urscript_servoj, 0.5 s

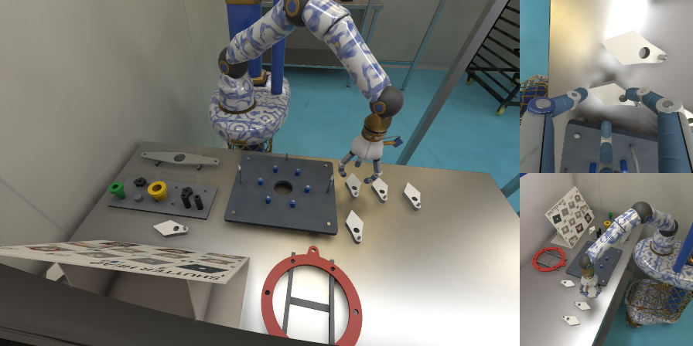R joints -62 46 -8 80 7 55 66, 357 460 57, -1 0 -100, 97 -23 -1, 64, tips 0 -40 147, 35 20 146, -34 20 147. Torso joints 558. Base. Camera 924 245 620, -67 -12 -73, -16 99 -1
servoj([-1.0778, 0.7980, -0.1317, 1.4013, 0.1227, 0.9567, 1.1454])
rq_move(141)
set_thumb([0.000, -0.040, 0.147])
set_index([0.035, 0.020, 0.146])
set_middle([-0.034, 0.020, 0.147])
set_torso([0.558])
set_base([0.000, 0.000, 0.0000])

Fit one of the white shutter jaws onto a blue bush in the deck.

servoj([-1.0766, 0.8107, -0.1299, 1.4087, 0.1260, 0.9277, 1.1444])
set_middle([-0.035, 0.020, 0.147])
set_base([0.000, 0.000, 0.0001])
